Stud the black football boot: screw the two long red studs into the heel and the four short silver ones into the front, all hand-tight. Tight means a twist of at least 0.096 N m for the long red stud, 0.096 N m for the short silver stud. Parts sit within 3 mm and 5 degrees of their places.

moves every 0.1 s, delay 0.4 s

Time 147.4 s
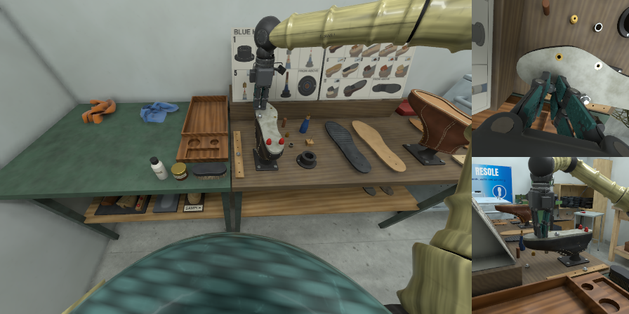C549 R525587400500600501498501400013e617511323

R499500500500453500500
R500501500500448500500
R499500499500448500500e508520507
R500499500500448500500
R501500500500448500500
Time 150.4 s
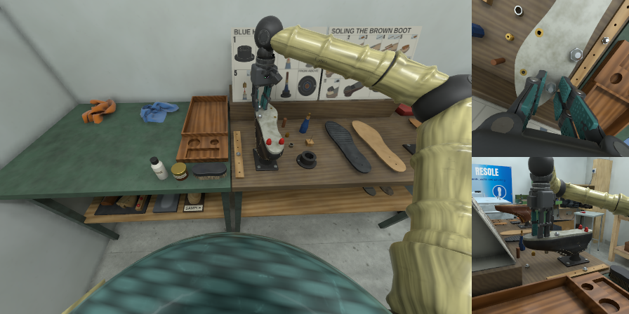C549 R525587400499600500405500469025e625549335

R499499500
hold
hold
hold
hold
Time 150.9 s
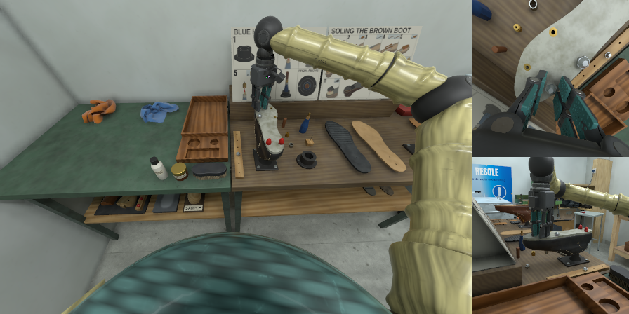C549 R525587400500600500412500453019e625550335

R500499500500521500500
R500499500500542500500e501495498
R500499500500549500500
R500499500500550500500
R500499500500551500500
R500499500500551500500e499491498
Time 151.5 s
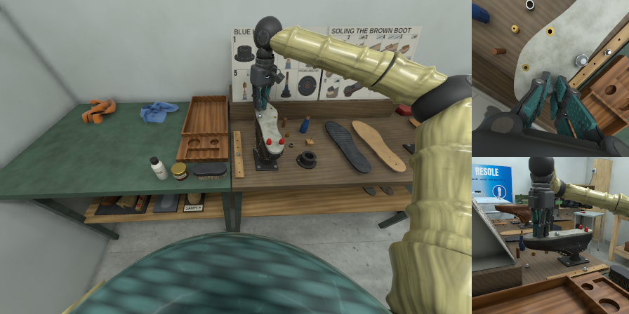C549 R525587400500600500406500465013e625549335

R500499500500552500500
R500499500500552500500
R500499500500552499500e499489497
R500499500500552499500
R500499500500552499500
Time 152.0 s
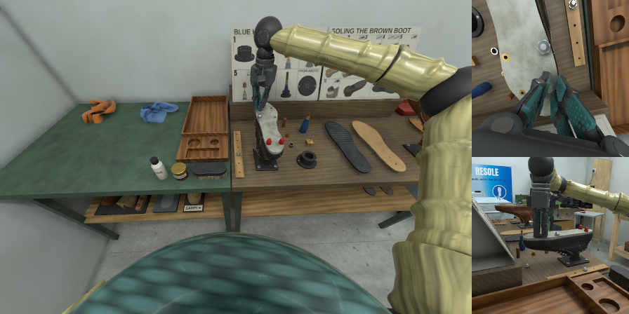C549 R525587400500600500417500556013e625544334

R500499500500552499500e498489497
R500499500500552500500
R500499500500552500500
R500499500500552499500
R500499500500552499500e497487497
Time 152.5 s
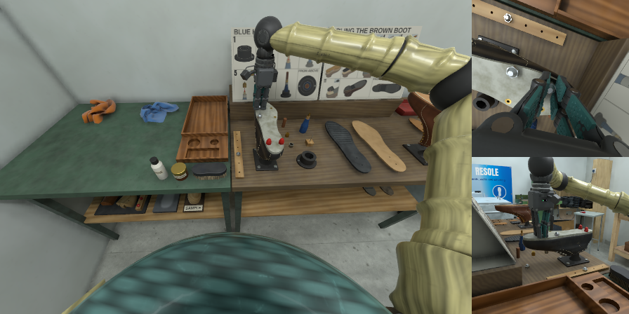C549 R525587400500600500492500600013e624538332

R500499500500552499500
R500499500500552499500
R500500500500552499500
R500500500500552499500e495486496
R500500500500552499500
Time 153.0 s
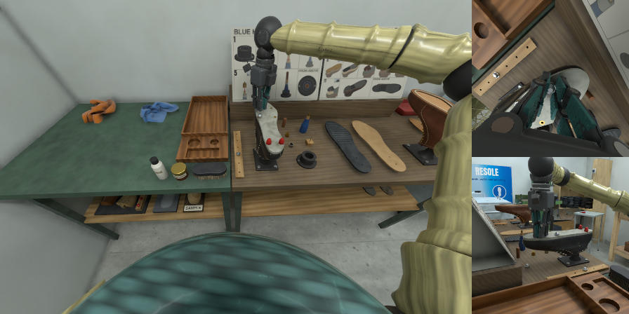C549 R525587400500600500585500552013e623531330

R500500500500551499500
R500500500500541499500
R500499500500529499500e497493498
R500499500500516500500
hold
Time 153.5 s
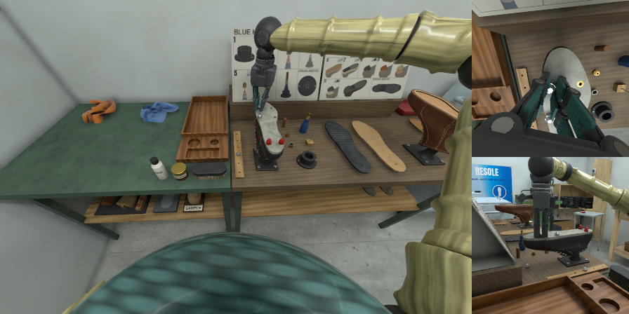C549 R525587400500600500590500457013e621523327

R500500500500503500500
hold
hold
R500500500500501500514
R500500500500501500511
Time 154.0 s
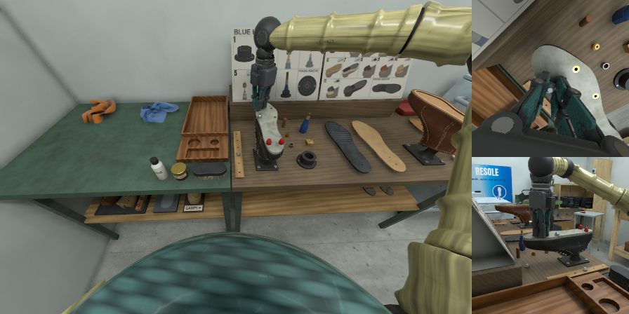C549 R525587400500600500563500422014e620519326

hold
hold
hold
hold
R499488499500496500500
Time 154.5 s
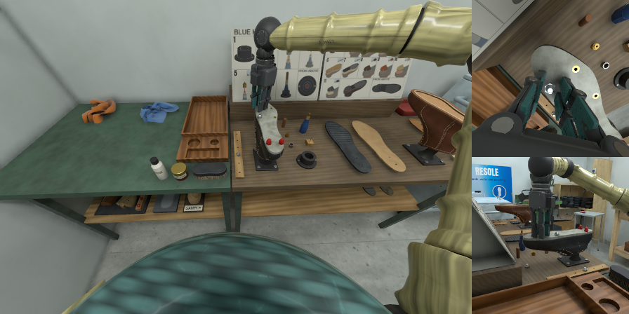C549 R525587400500600500562500422028e620519326

R497479495500490500504
R488482480500481500500
R479492465500472500500
R475497458500467500500
R474499456500464500500
R474501456499462500500e499506504
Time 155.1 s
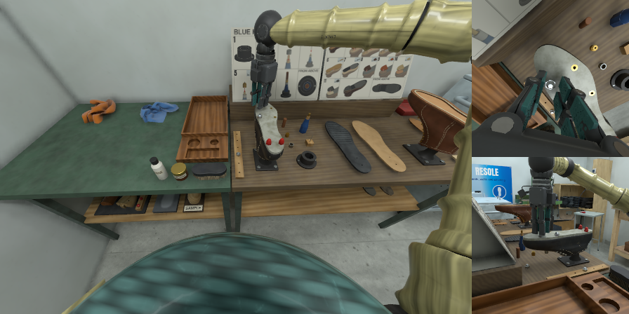C549 R524583399500600500567500426026e620518325

R475505457499461500500e498510507
R477516461499461500500e497514510
R480527467499460500500e496519513
R487539478499461500500e498528516
R493546489499462500500
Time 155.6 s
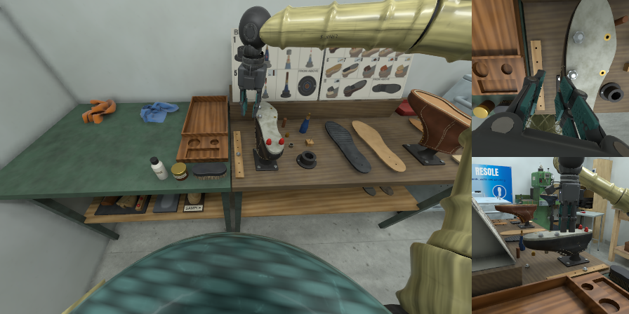C549 R511580377500600501598500479029e620517325

R498546495499463501500
R499541498499465501500
R500532500500467500500
R500523500500471500500
R500511500500483500500
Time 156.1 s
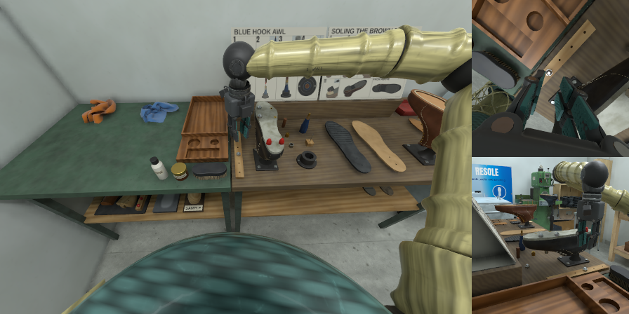C549 R503597362501600501586499552029e619529332

R500503500
Re501504501
hold
R500500500500500500500
hold
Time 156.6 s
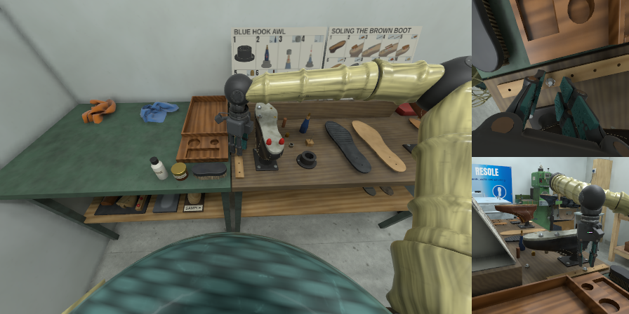C549 R503612362500600500546500589029e620541336

R499506500
R500513500500501500500
R500514500
R500511500
R500507500
